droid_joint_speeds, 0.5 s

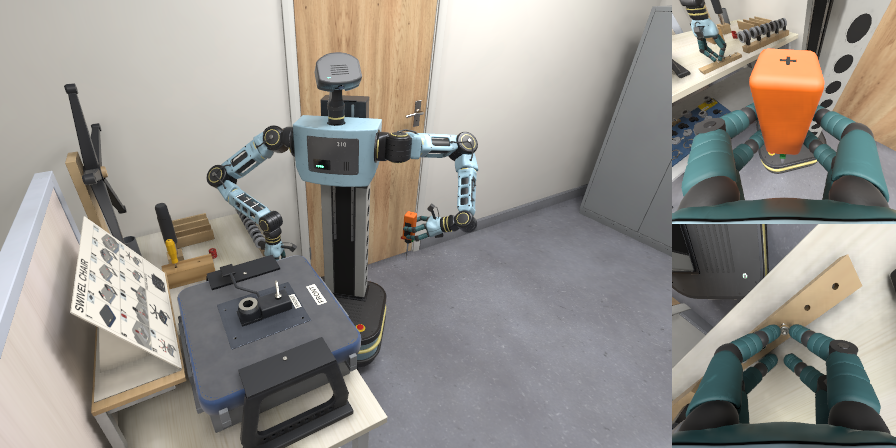R joints 29 57 -73 122 -136 77 -116, 303 -194 682, 0 0 -100, 100 2 0, 8, tips 19 -11 131, 19 13 131, -19 7 130, -19 -15 131. L joints 95 126 -139 113 128 -87 -41, 111 308 815, -21 -89 -40, -97 23 0, 35, tips 17 27 130, 19 -24 130, -19 -26 130, -19 26 131. Torso joints 647. Base. Camera 1421 335 1635, -83 -21 -52, -23 97 -2

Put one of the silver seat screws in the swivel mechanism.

[0.08, 0.09, 0.09, 0.18, 0.14, 0.14, 0.06, 1.00, 0.000, 0.000, 0.000, 0.000, 0.000, 0.000, 0.000, 0.000, 0.000, 0.000, 0.000, 0.000, 0.00, 0.00, 0.00, 0.00, 0.00, 0.00, 0.00, 0.82, 0.000, 0.000, 0.000, 0.000, 0.000, 0.000, 0.000, 0.000, 0.000, 0.000, 0.000, 0.000, 0.000, 0.000, 0.000, 0.000]
